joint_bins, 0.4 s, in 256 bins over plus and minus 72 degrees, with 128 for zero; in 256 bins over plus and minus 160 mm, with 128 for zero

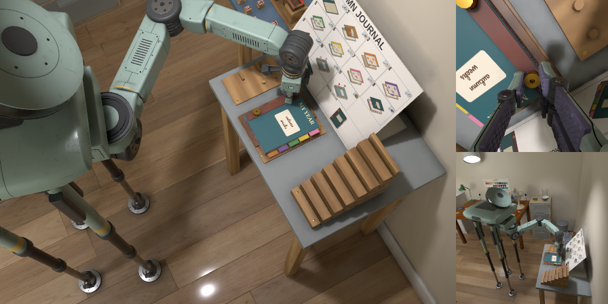R joints -64 93 85 104 86 94 163, 715 105 836, 1 0 -100, 39 92 0, 17. Torso joints 611. Base. Camera 425 -567 2198, 5 37 -93, 98 -22 -3

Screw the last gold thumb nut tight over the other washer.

128 131 130 128 126 126 38 58 128 128 128 128
